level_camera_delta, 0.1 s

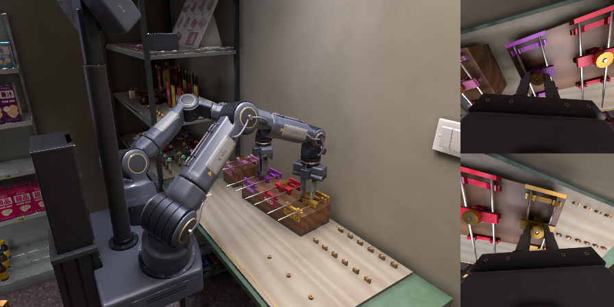R 274 582 1036, 0 100 -1, 80 -1 -60, 26. L 129 583 1244, 0 100 0, 21 0 -98, 28. Base. Camera 1522, -1 37 93, 100 2 0

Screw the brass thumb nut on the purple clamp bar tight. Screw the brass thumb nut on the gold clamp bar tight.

R500500500500500500511 L499501501500499500515
